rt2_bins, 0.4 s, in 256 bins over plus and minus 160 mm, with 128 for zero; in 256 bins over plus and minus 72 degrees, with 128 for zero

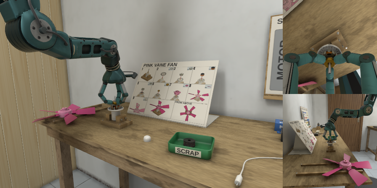R 312 346 871, 0 -1 -100, -27 -96 1, 22, tips 0 -20 136, 16 9 136, -17 10 136. Base. Camera 362 -414 1035, 8 98 -16, 100 -9 -3

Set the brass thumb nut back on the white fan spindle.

0 128 128 128 128 128 202 195 128 123 129 132 131 129 123 131 128 128 128 128
